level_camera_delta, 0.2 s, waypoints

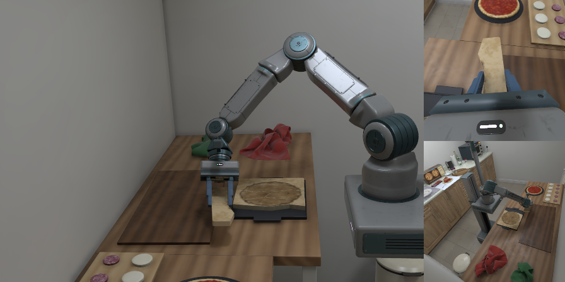R -23 628 1367, -5 72 -69, -100 -8 -1, 46. Base. Camera 707, -2 31 95, 100 7 0

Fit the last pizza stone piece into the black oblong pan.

R516500504501481501490 B500500500
